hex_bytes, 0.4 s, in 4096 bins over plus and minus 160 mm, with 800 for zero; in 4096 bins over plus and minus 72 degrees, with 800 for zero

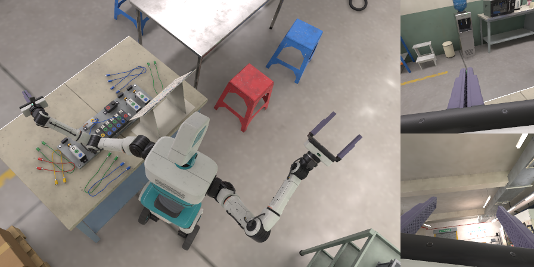R 700 1134 609, 57 -63 53, 78 23 -57, 128. L -800 1685 1013, -58 32 75, 79 1 61, 2. Base. Camera 1995, 9 90 43, 99 -10 0

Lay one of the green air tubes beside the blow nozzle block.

80080080080080080000076D7FA8257FC7ED808F74800800800
